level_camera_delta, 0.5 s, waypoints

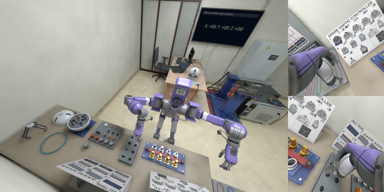R 7 835 466, 0 100 0, -31 0 -95, 17, tips 15 31 124, 24 63 125, 6 63 125, -10 42 56. L 568 757 266, 0 100 0, 31 0 95, 50, tips 15 -14 124, 24 -80 125, 6 -79 125, -10 -40 66. Base. Camera 1000, 3 63 78, 100 -6 0

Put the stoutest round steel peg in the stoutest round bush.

R630510480500500499485t502519494i498490497m499490497r500499500 L500500500500500500501t500500500m500499500r500500500 B500500500
